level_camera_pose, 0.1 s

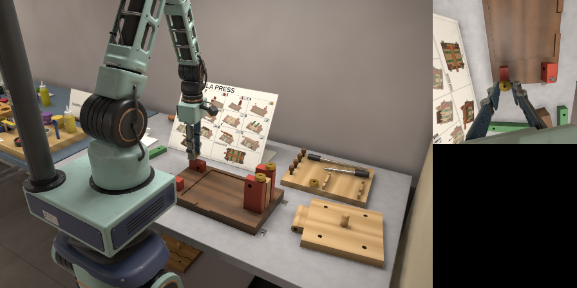R -76 554 1031, -1 100 0, -37 0 -93, 27. Base. Camera 1500, 0 45 89, 100 0 0
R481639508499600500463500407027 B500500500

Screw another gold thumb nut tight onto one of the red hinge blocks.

R481640508499600500463500407000
